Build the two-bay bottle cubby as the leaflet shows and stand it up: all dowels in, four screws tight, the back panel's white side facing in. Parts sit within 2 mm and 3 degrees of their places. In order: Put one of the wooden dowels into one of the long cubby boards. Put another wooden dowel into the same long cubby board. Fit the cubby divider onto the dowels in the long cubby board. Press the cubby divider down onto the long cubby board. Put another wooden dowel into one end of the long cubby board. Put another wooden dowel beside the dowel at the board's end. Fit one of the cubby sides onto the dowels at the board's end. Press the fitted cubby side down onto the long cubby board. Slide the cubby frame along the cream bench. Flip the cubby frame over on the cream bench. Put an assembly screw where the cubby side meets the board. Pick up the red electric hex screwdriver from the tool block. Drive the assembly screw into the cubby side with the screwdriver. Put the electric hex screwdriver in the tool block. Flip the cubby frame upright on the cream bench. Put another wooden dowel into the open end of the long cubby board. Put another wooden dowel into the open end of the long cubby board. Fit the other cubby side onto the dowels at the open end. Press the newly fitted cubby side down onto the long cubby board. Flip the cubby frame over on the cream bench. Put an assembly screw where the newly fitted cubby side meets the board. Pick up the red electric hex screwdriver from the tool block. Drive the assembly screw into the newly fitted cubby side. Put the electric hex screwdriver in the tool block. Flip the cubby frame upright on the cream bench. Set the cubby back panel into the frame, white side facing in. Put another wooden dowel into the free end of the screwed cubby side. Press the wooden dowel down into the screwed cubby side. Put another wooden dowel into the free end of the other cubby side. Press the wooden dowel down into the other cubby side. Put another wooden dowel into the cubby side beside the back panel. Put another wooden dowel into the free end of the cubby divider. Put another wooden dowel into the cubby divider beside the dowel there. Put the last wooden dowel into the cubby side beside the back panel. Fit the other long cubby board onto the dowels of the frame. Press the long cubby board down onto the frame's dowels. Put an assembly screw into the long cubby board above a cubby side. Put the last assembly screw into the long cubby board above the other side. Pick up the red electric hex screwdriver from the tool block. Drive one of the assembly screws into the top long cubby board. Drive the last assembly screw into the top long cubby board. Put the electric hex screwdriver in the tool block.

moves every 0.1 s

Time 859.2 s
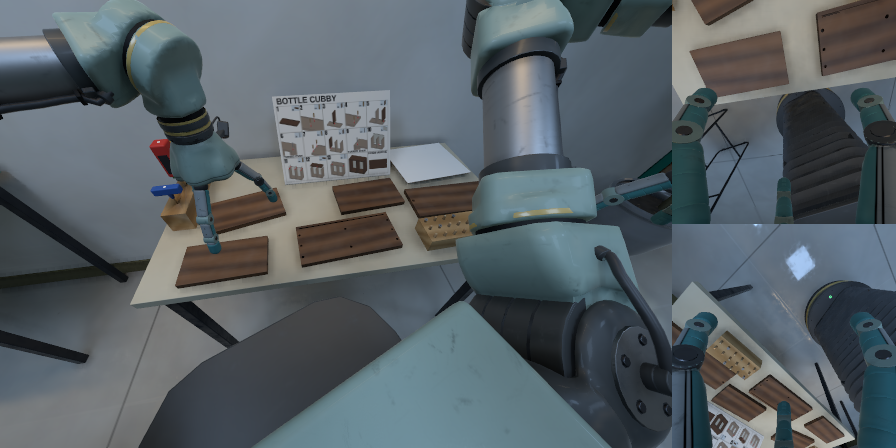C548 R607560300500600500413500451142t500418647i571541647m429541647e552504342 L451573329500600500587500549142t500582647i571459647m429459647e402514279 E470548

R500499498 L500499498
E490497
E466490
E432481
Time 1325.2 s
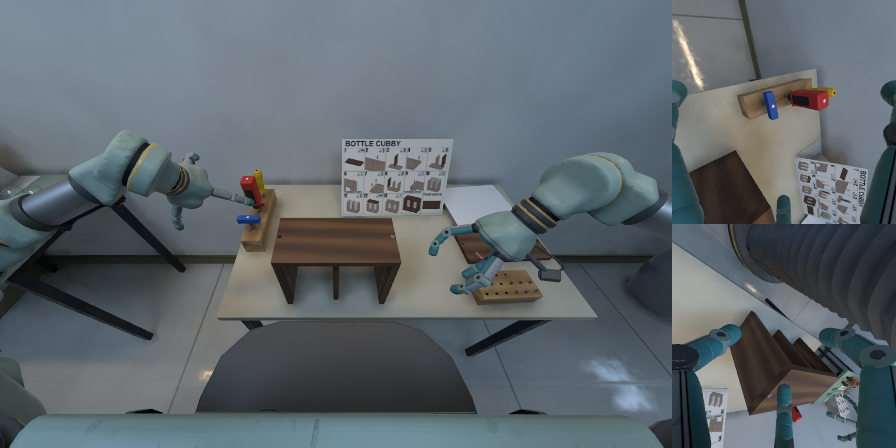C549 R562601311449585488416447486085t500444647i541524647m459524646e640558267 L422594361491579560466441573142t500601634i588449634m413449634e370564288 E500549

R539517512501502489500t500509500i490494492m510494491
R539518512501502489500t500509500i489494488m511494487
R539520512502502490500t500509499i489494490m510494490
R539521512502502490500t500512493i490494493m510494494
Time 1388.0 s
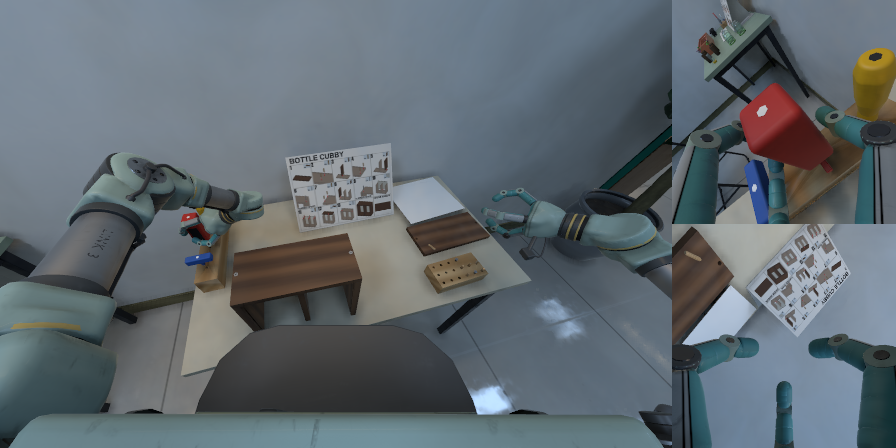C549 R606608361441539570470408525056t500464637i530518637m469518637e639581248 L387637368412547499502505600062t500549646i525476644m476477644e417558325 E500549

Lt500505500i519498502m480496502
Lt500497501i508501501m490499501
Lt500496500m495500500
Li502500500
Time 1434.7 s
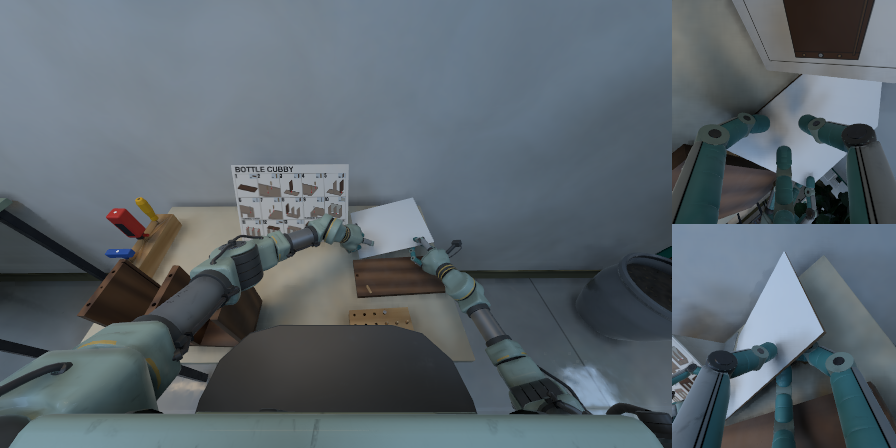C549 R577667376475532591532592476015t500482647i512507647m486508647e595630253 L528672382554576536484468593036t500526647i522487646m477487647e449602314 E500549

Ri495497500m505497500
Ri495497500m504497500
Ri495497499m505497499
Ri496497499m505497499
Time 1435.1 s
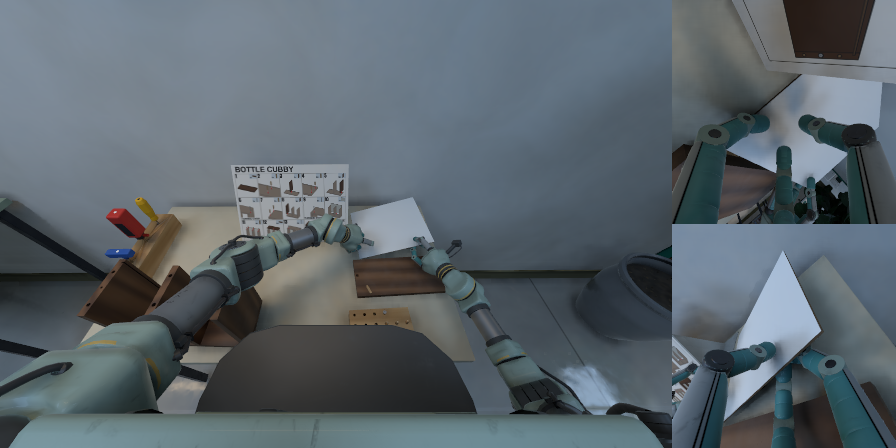C549 R577667376475532591532592476008t500481646i507504647m492505647e595630253 L528672382554576536484468593036t500526647i522487646m477487647e449602314 E500549

Ri497498500m505498500
Rt500504498i494497496m506497496
Rt500516493i480489485m519490486
Rt500527484i467482468m532483469 Li510494503
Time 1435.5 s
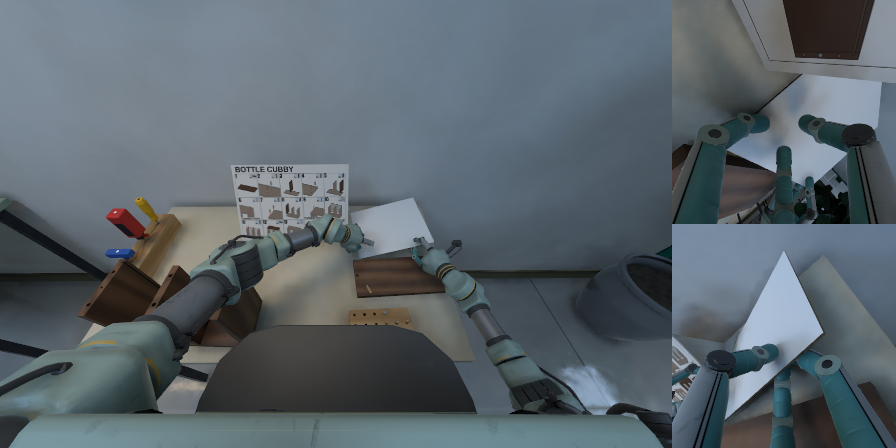C549 R577667376475532591532592476001t500486645i505500646m494501645e595630253 L528672382554576536484468593036t500526647i522487646m477487647e449602314 E500549

Rt500532477i461480455m538480457
hold
Rt500530478m538481458
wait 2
L499492497
L499483496
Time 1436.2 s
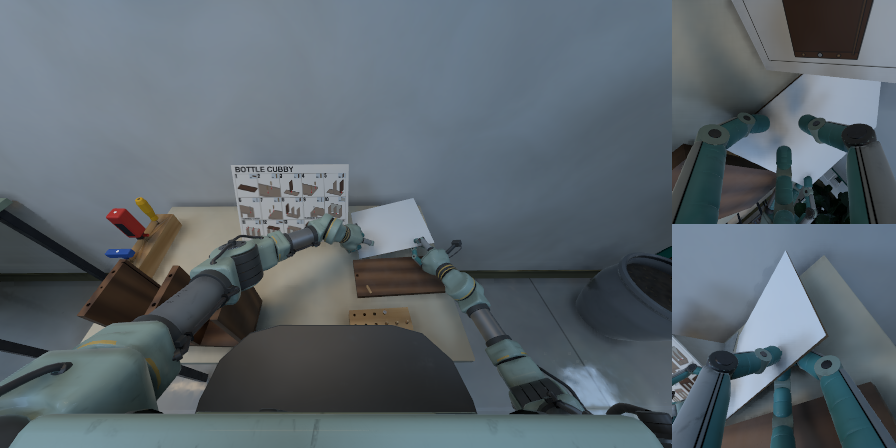C549 R577667376475532591532592476000t500488643i504500645m495501645e595630253 L528672382554576536484468593036t500526647i523487647m477487647e449601314 E500549

L498474495
R499495499 L498466492i504498501
R498486499 L496459487i494503498e474481511
R498476499 L495452481i492505498
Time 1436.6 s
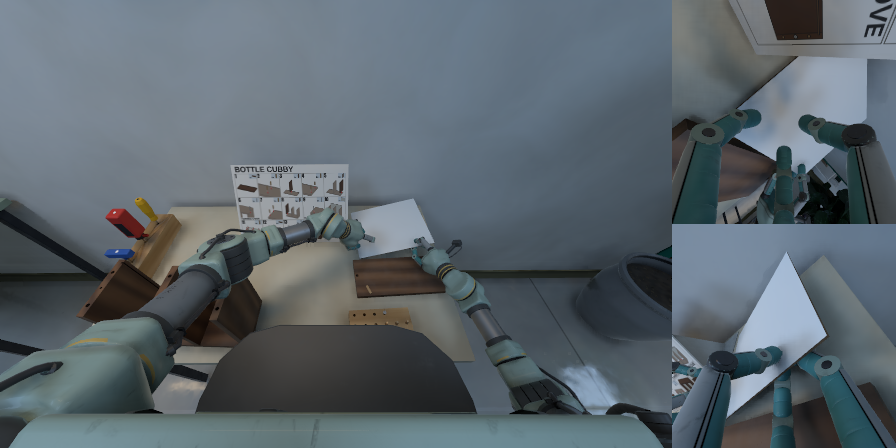C549 R577667375475532591532592476000t500488643i504501645m495501645e595631253 L527663380553576536483468593042t500526647i530483649m477487647e442598316 E500549

R499467499500500501500 L494448477
R499461499499500502500 L493446475i496503499
R500453499496501506500 L494452477i498501499
R500445499493501510500 L495462481
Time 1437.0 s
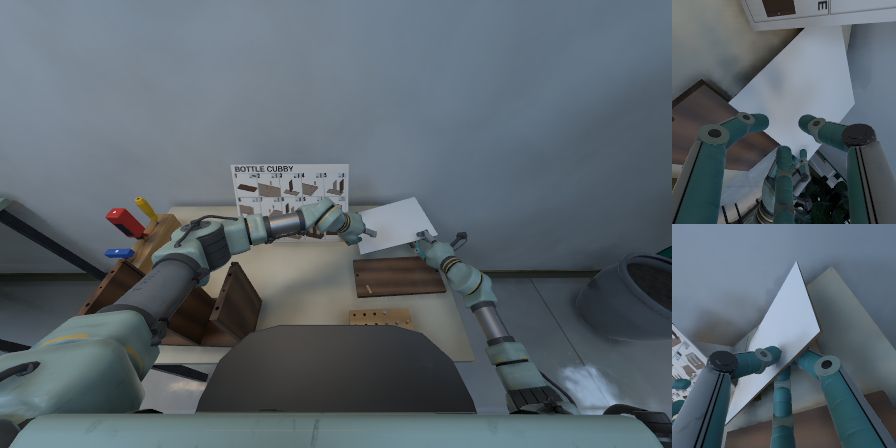C549 R577656375475533591530592475000t500488643i504500645m495501645e593632251 L526647373553576536483467593037t500526647i523487647m477487647e432590319 E500549

R500437499489502514500 L497475488
R500433500485502515500
R500432500482502513500i461480456
R500435500479501510500
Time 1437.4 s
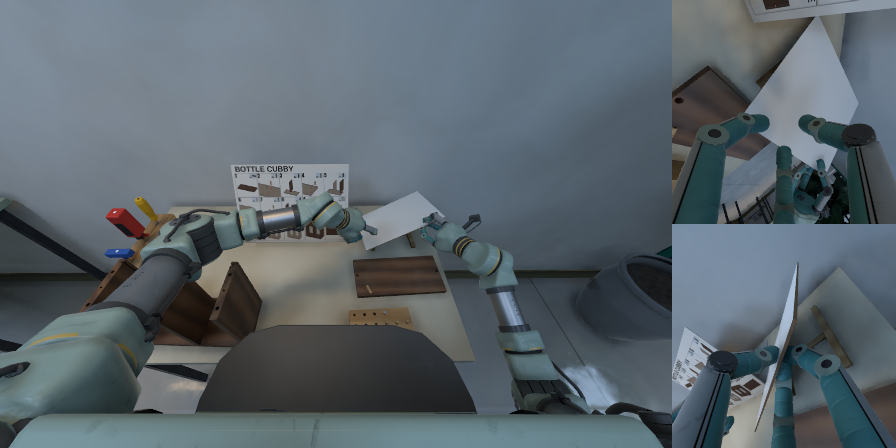C549 R577637376471542586516591461000t500488644i505499645m496502644e597629256 L525641370553576536483468593036t500526647i523487647m477487647e430588320 E500549

R499442499478501505500
R499448499478501502500
R499453499478500500500
R499455500477500499500e534439550
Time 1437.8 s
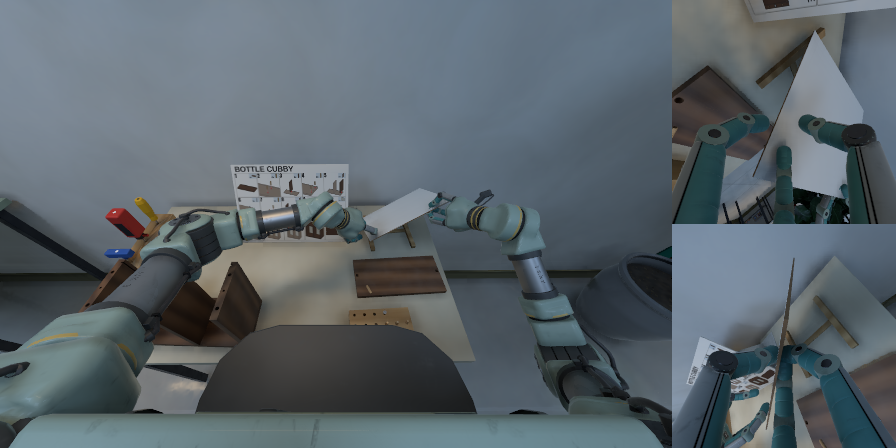C549 R577621375469560574512580441000t500487644i506499645m497502644e608616270 L525641370553576536484468593036t500526647i523487647m477487647e429588320 E500549

R499457500476500498500e532432550
R500459500475500498500e527429548
R502463499476501498500m534479459e516435545
R501466499476500498500m534479460
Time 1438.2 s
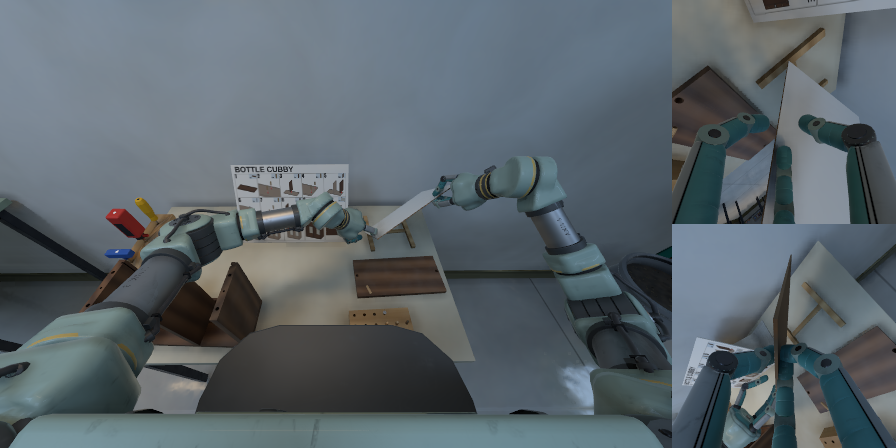C549 R576610375471578556513561422000t500487644i506498645m498502644e618595284 L525642370553576536484468593036t500526647i523487647m477487647e429588320 E500549

R500469499477500498500
R499471500476500498500t500531477
R499473500476500498500e490446538
R499475501476500498500e486446537
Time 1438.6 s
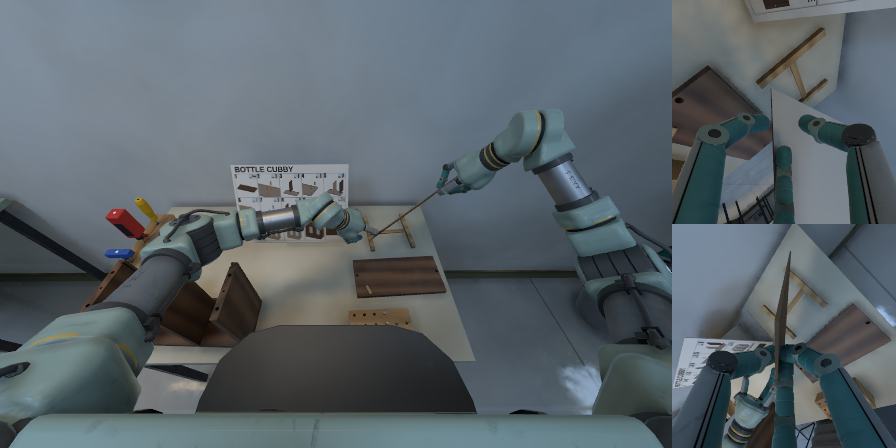C549 R577602375473590534514538409000t500487644i506498645m498502644e617579296 L525642370553576536484468593036t500526647i523487647m477487647e429588320 E500549

R499478501476500498500m533479461
R499480501476500498500
R498482500477500498500
R499484500480501498500m533479461e475459525
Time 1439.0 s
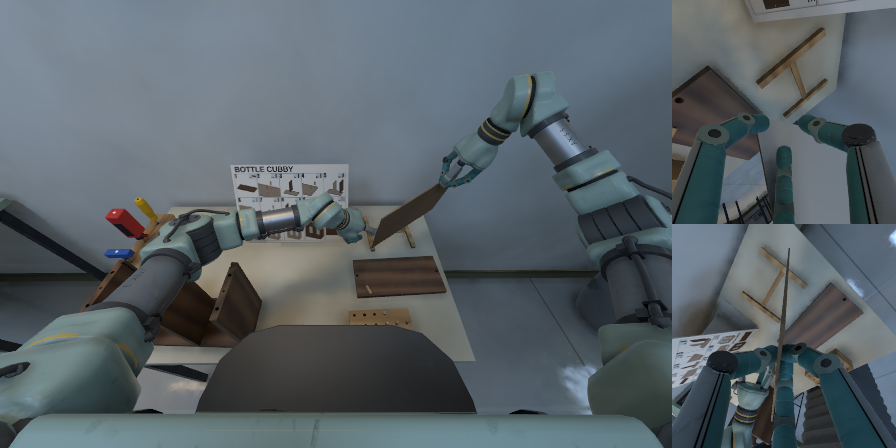C549 R577596375475596509515513402000t500487644i506498645m498502644e612563306 L525641370553576536484468593036t500526647i523487647m477487647e429588320 E500549

R499488499487501499500e482469518
hold
R500495498497500500500
hold
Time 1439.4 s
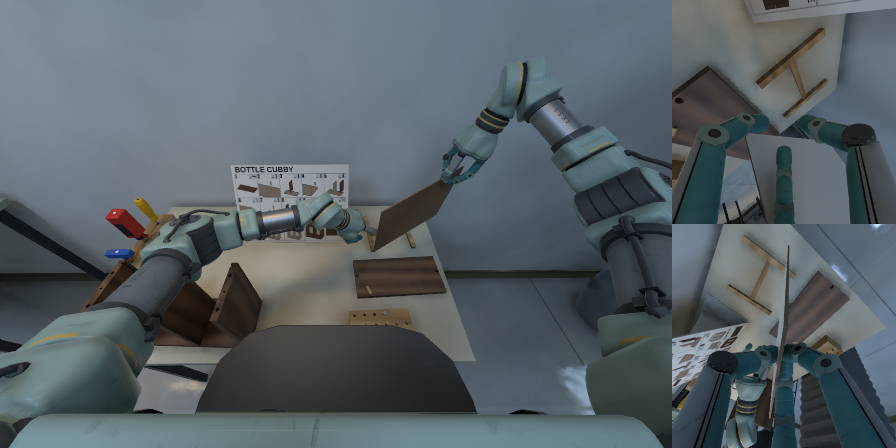C549 R577594375475597497514501401000t500487644i506498645m498502644e608556310 L525642370554576536484468593036t500526647i523487647m477487647e429588320 E500549

hold
hold
L490488496498498501500
L482478494497495501500
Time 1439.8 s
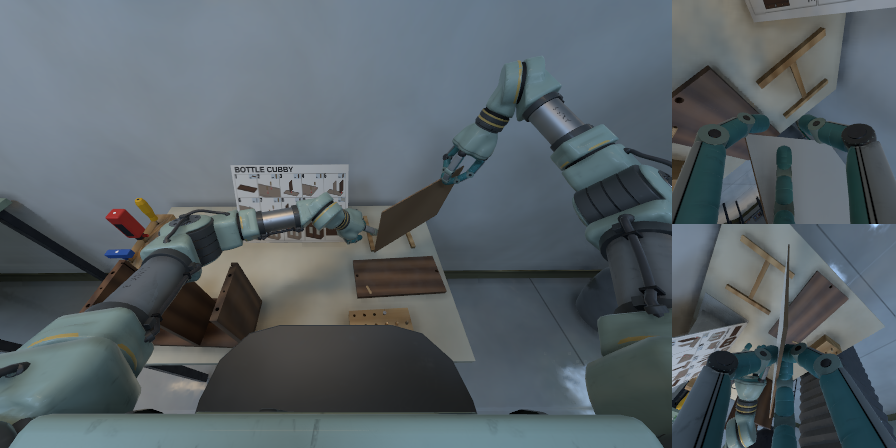C549 R577594375476597497515500401000t500487644i506498645m498502644e608556310 L525641370553577536483468593036t500526647i523487647m477487647e429588320 E500549

Rm533478462 L473470493496493502500
R498498498 L469469492495492502500
L466470493494491502500
L464472493494491502500
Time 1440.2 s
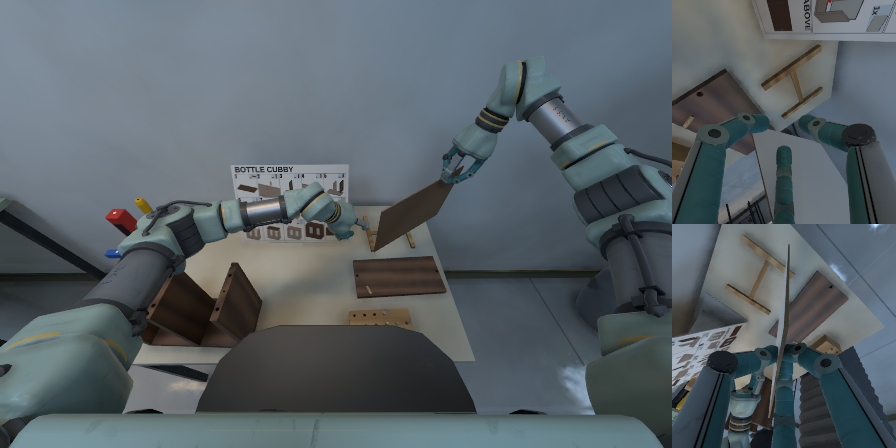C549 R577594375476597497515500401000t500487644i506498645m498502644e608556310 L516633368549580536476472593036t500526647i523487647m477487647e421582320 E500549

Rt500531476 L462473493494491502500
L460475493494491502500e471477497
Rm532478462 L459476494494490502500
L458477494495490502500
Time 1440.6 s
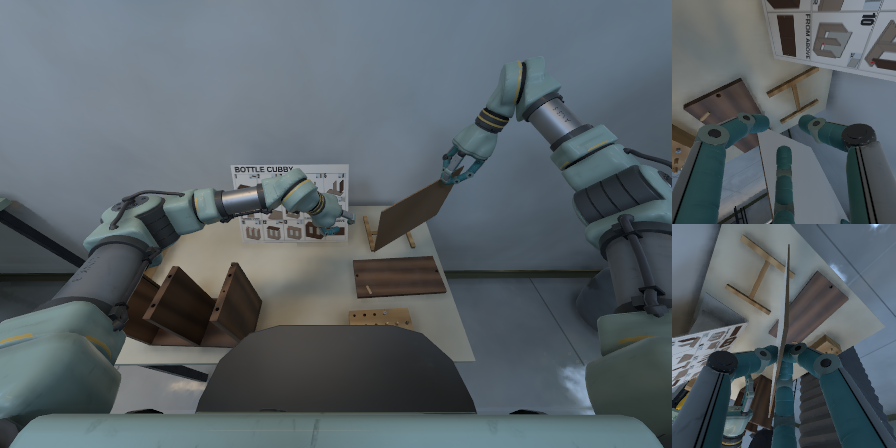C549 R577594375476597497515500401000t500487644i506498645m498502644e608556310 L504625366543583536467477592036t500526647i523487647m477487647e412574320 E500549

L458478494495490502500
L458479495495490502500
L457480495495490503500
L456480495495490503500
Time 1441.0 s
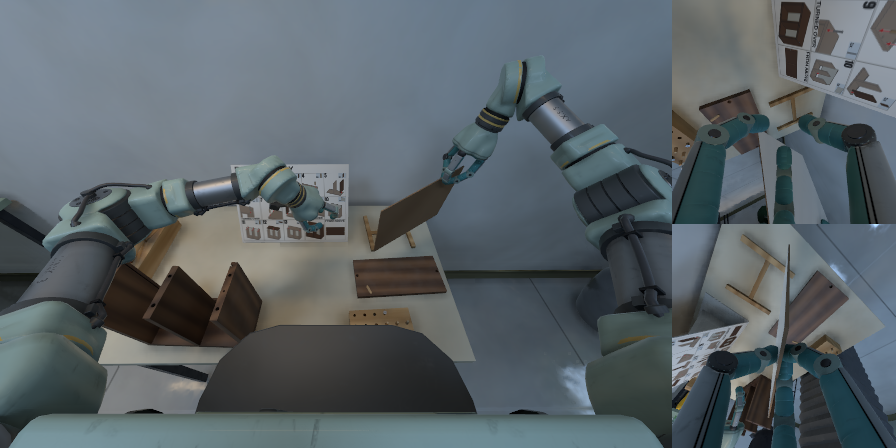C549 R577594375476597497515500401000t500487644i506498645m498502644e608556310 L491618365537586536458481589036t500526647i523487647m477487647e403569317 E500549

L455480495495490503500
Rm532478463 L453480495495489502500
L452481495495489502500
L452481494495489503500
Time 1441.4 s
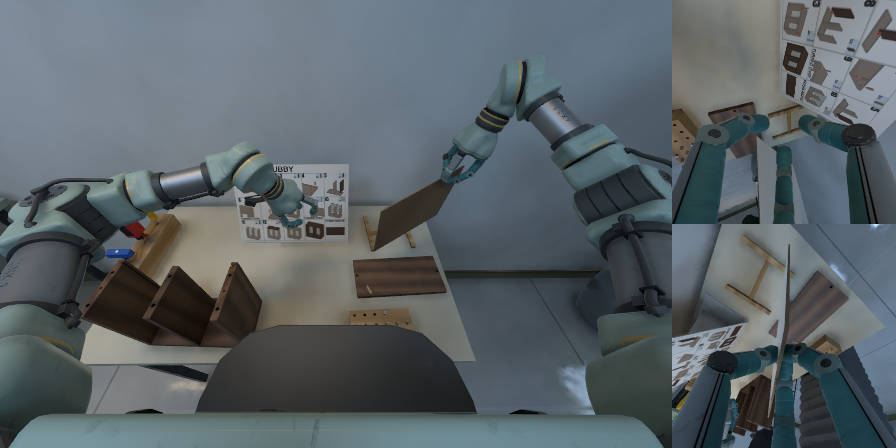C549 R577594375476597497515500401000t500487644i506498645m498502644e608556310 L476613364531588535448485584036t500526647i523487647m477487647e394563313 E500549

L453482495496489503500
L454483495496489503500
L455484495496489503500
L456485495496489503500
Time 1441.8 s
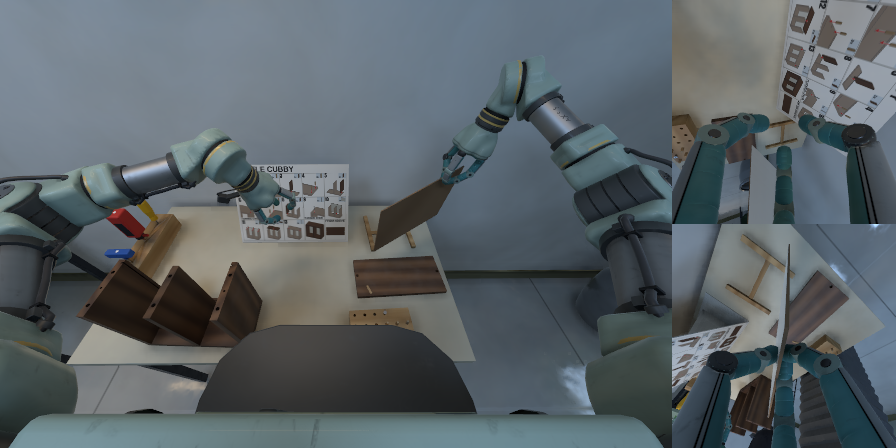C549 R577594375476597497515500401000t500487644i506498645m498502644e608556310 L461608363524591534439487578036t500526647i523487647m477487647e386558307 E500549

L457485495496489502500
L456486496497489502500e483486484
L456486496497488503500
L455487495497488503500
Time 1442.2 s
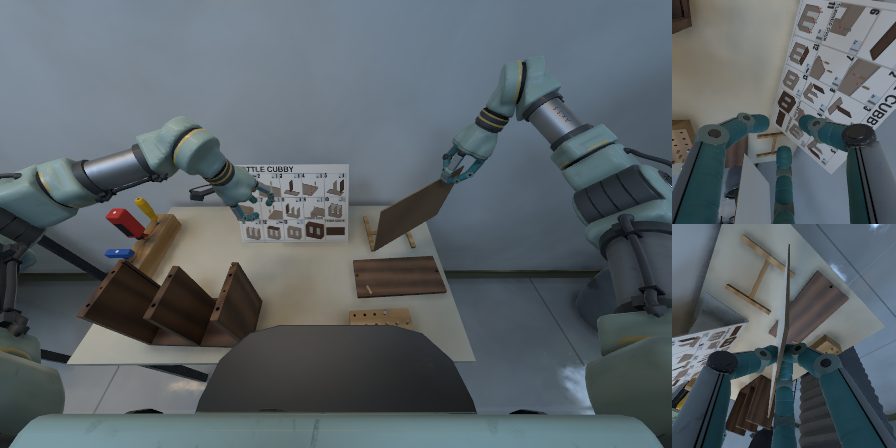C549 R577594375476597497515500401000t500487644i506498645m498502644e608556310 L448604362518593533430488571036t500526647i523487647m477487647e380554301 E500549

L456488495497488503500
Rt501531475 L456489495497488503500
Rm532478464 L457490495497487503500
L458492495497486504500
